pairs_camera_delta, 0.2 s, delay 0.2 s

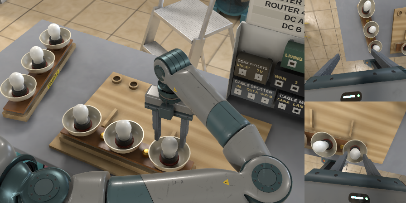R 50 103 1173, 1 72 70, 93 25 -28, 62. L -585 -318 1354, 1 72 70, 90 29 -31, 128. Base. Camera 1917, -1 -72 -70

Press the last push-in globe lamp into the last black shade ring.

R: position x=-15 y=-44 z=-83 | L: position x=+0 y=+0 z=+0 | base forward=+0 left=+0 turn_left=+0.0
